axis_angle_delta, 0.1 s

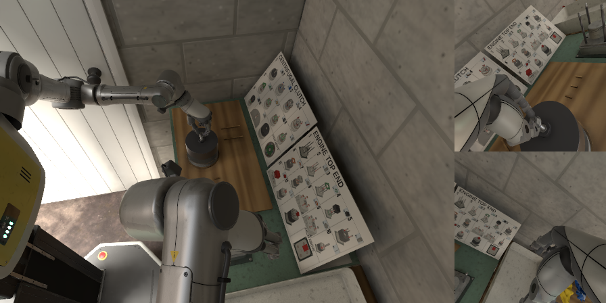R 553 -96 502, 0 0 -100, 100 0 0, 104, tips 9 -10 133, 25 112 135, 7 113 135, -11 113 131. L 478 447 163, 4 -2 -100, -92 38 -4, 4, tips 16 -37 134, 17 -66 135, 7 -48 70, -11 -46 61. Base. Camera 511 -262 1041, 6 57 -82, 100 -7 2

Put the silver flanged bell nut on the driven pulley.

right position: 0.0 0.0 0.0; rotation: 0.94 -0.33 -0.10 0.1
left position: 0.0 -0.1 0.0; gripper: 0.0; thumb: 0.0 -0.7 -0.1; index: 0.1 0.6 -0.2; middle: 0.0 0.1 0.1; ring: 0.0 0.0 0.0
base: 0.0 0.0 0.0
